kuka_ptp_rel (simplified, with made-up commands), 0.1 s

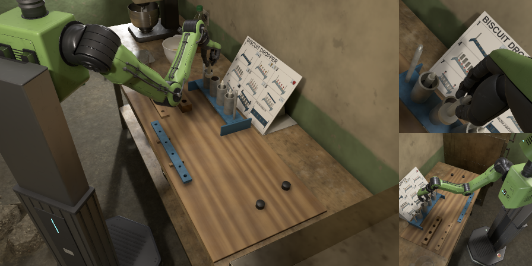R joints 34 15 93 -93 21, 622 -293 244, 0 0 -100, 90 -43 0, 8, tips 15 35 124, 24 58 126, 7 58 124, -11 43 56. Torso joints 887. Base. Camera -584 -730 969, 69 28 -66, 37 -93 0

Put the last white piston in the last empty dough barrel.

PTP_REL {A1 0.59, A2 0.26, A3 -2.06, A4 1.46, A5 0.17}
GRIP(0.0)
